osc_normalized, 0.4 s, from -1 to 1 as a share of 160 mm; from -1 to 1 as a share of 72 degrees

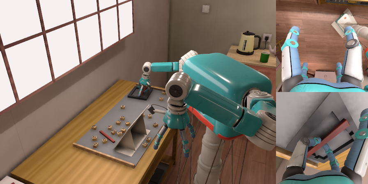R 126 -733 39, 13 -11 -99, 73 -66 17, 10, tips 0 -12 122, 96 0 108, 0 11 123, -96 0 108. L 464 318 462, 0 0 -100, 0 -100 0, 126, tips 0 73 123, 73 0 123, 0 -73 123, -73 0 123. Base. Camera 835 902 1043, -33 -81 -49, -92 39 -2

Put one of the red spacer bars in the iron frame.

[-0.004, -0.003, -0.024, 0.042, 0.047, 0.000, 1.00, 0.000, -0.021, 0.018, 0.000, 0.000, 0.000, 0.000, 0.027, 0.019, 0.000, 0.000, 0.000, 0.000, 0.000, 0.000, 0.000, 0.000, 0.000, -1.00, 0.000, 0.000, 0.000, 0.000, 0.000, 0.000, 0.000, 0.000, 0.000, 0.000, 0.000, 0.000, 0.000, 0.000, 0.000]
